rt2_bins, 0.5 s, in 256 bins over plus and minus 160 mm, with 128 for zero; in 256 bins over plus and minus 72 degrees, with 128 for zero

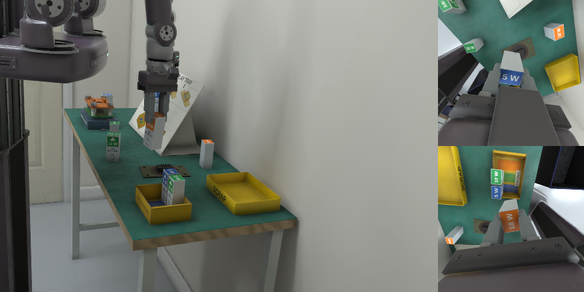R 316 -127 1048, 0 -4 -100, -79 -62 2, 32. L 311 165 1070, 1 0 -100, 94 -33 1, 41. Base. Camera 387 -1313 1367, 8 95 -31, 99 -6 10

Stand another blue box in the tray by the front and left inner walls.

0 176 70 92 122 122 101 175 129 127 128 128 128 128 152 128 128 128
